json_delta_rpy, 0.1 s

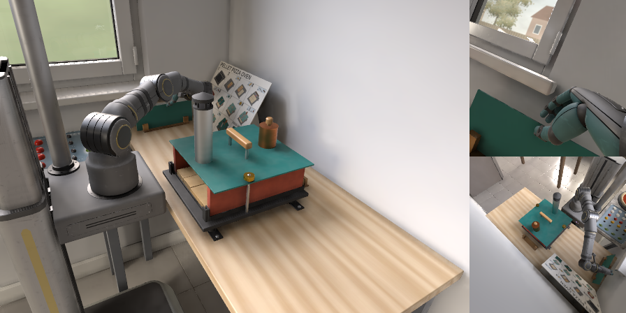R 392 505 117, -50 40 -77, -5 87 48, 15, tips 12 25 104, 17 53 106, 3 53 105. Base. Camera -41 -829 601, 45 75 -48, 87 -50 4

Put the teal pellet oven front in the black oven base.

{"arm": {"position": {"x": -1.8, "y": 0.5, "z": -2.6}, "grip": 0.11, "thumb": {"thumb_x": 0.0, "thumb_y": 2.5, "thumb_z": 0.0}, "index": {"index_x": 0.0, "index_y": -3.1, "index_z": 0.0}, "middle": {"middle_x": 0.0, "middle_y": -2.6, "middle_z": 0.0}}}
